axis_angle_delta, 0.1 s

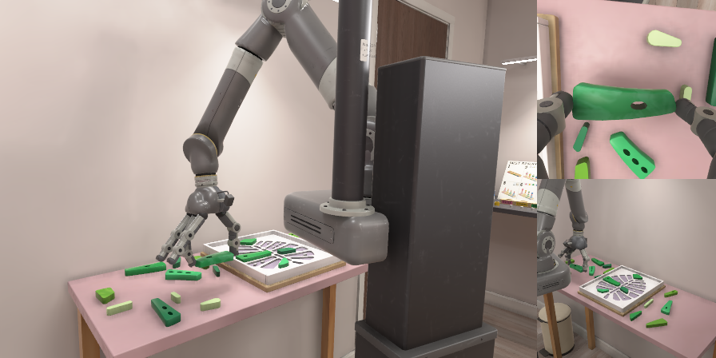R 336 281 955, -16 -4 -99, -30 96 1, 106, tips 0 -68 176, 30 126 155, 0 61 177, -30 126 155. Base. Camera -535 515 1259, 91 -41 -12, -41 -91 1

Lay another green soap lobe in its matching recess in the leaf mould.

position: 2.0 -2.0 1.3; rotation: -0.01 0.02 -1.00 22.5; gripper: 9.1; thumb: 0.0 0.4 0.1; index: 0.0 -0.1 0.0; middle: 0.0 -0.6 0.0; ring: 0.0 0.0 0.0
base: 0.0 0.0 0.0
